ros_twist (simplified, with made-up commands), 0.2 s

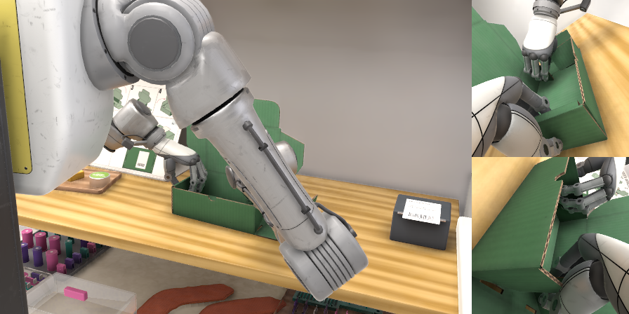R 605 -315 26, 53 -31 -79, 53 85 2, 0, tips 18 44 132, 24 57 135, 7 54 135, -11 52 129. L 616 -114 34, 0 -17 -99, -3 99 -17, 4, tips 17 -40 132, 27 -57 133, 6 -64 135, -11 -70 131. Base. Camera -566 -444 540, 93 16 -31, 18 -98 3

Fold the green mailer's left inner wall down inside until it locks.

right_twist: {linear: {x: 0.000, y: 0.000, z: 0.000}, angular: {x: 0.00, y: 0.00, z: 0.00}}
right_gripper: {position: 0.000}
right_thumb: {thumb_x: 0.000, thumb_y: 0.000, thumb_z: 0.000}
right_index: {index_x: 0.000, index_y: 0.000, index_z: 0.000}
right_middle: {middle_x: 0.000, middle_y: 0.000, middle_z: 0.000}
right_ring: {ring_x: 0.000, ring_y: 0.000, ring_z: 0.000}
left_twist: {linear: {x: 0.002, y: -0.006, z: -0.010}, angular: {x: 0.47, y: -0.02, z: 0.00}}
left_gripper: {position: 0.000}
left_thumb: {thumb_x: 0.000, thumb_y: 0.000, thumb_z: 0.000}
left_index: {index_x: 0.000, index_y: 0.000, index_z: 0.000}
left_middle: {middle_x: 0.000, middle_y: 0.000, middle_z: 0.000}
left_ring: {ring_x: 0.000, ring_y: 0.000, ring_z: 0.000}
cmd_vel: {linear: {x: 0.000, y: 0.000}, angular: {z: 0.00}}
